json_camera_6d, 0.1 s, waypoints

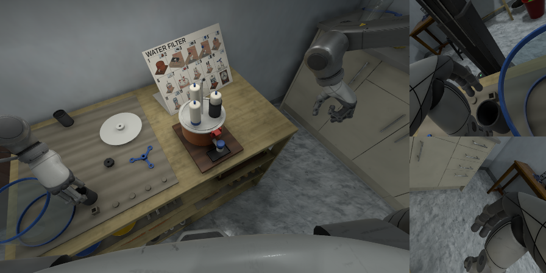R 419 -77 611, 0 57 82, 91 34 -24, 42, tips 14 22 134, 26 79 135, 7 80 135, -11 44 71. L -416 172 558, 0 57 82, -75 -55 38, 61, tips 12 -12 134, 26 -89 135, 7 -89 135, -11 -44 71. Base. Head -6 55. Camera 667, 0 -56 -83
{"right": {"position": [0.419, -0.077, 0.611], "rotation": [0.417, -0.749, 0.515, 0.909, 0.343, -0.238], "gripper": 0.042, "thumb": [0.014, 0.022, 0.134], "index": [0.026, 0.079, 0.135], "middle": [0.007, 0.080, 0.135], "ring": [-0.011, 0.044, 0.071]}, "left": {"position": [-0.416, 0.172, 0.558], "rotation": [-0.663, 0.618, -0.422, -0.748, -0.546, 0.377], "gripper": 0.061, "thumb": [0.012, -0.012, 0.134], "index": [0.026, -0.089, 0.135], "middle": [0.007, -0.089, 0.135], "ring": [-0.011, -0.044, 0.071]}, "base": [0.000, 0.000, 0.000], "head": [-0.099, 0.969]}

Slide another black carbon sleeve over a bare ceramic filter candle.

{"right": {"position": [0.420, -0.076, 0.612], "rotation": [0.412, -0.752, 0.515, 0.911, 0.335, -0.240], "gripper": 0.042, "thumb": [0.014, 0.021, 0.134], "index": [0.026, 0.079, 0.135], "middle": [0.006, 0.080, 0.135], "ring": [-0.011, 0.044, 0.071]}, "left": {"position": [-0.416, 0.183, 0.575], "rotation": [-0.662, 0.621, -0.420, -0.749, -0.546, 0.376], "gripper": 0.061, "thumb": [0.013, -0.012, 0.134], "index": [0.026, -0.089, 0.135], "middle": [0.007, -0.090, 0.135], "ring": [-0.011, -0.044, 0.071]}, "base": [0.000, 0.000, 0.000], "head": [-0.100, 0.967]}
